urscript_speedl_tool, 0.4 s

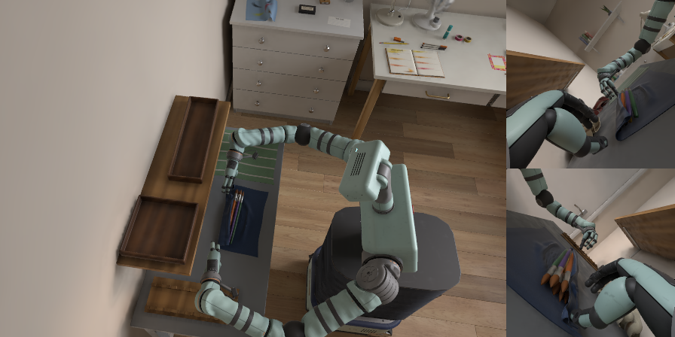R -49 1285 758, -15 87 -47, -26 -50 -83, 39, tips 14 14 105, 18 66 105, 3 65 105. L -83 1258 485, -3 77 64, 3 64 -77, 23, tips 13 -22 104, 18 -57 105, 4 -57 105. Base. Camera 2111, 3 83 55, 100 -4 0

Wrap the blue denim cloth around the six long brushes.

speedl(in_tool([-0.031, 0.002, 0.000, 0.00, 0.00, 0.00]), a=5) # right
rq_move(118) # right
set_thumb([-0.001, -0.005, -0.001]) # right
set_index([0.000, 0.000, 0.000]) # right
set_middle([0.000, 0.000, 0.000]) # right
speedl(in_tool([0.000, 0.000, 0.000, 0.00, 0.00, 0.00]), a=5) # left
rq_move(183) # left
set_thumb([0.000, 0.000, 0.000]) # left
set_index([0.000, 0.000, 0.000]) # left
set_middle([0.000, 0.000, 0.000]) # left
set_base([0.000, 0.000, 0.000])
